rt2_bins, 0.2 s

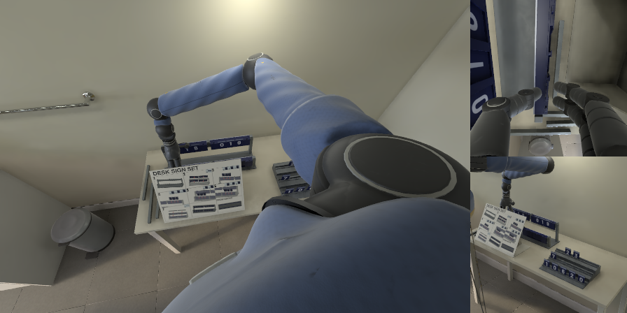R 753 -196 126, -6 5 -100, -86 51 8, 21, tips 0 -25 176, 15 18 178, -15 19 178. Base. Head -41 52. Camera 116 -55 953, 46 -40 -79, -65 -76 0

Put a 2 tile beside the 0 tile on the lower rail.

0 115 110 140 128 128 128 226 128 130 127 128 128 128 128 128 128 128 128 128 128 128
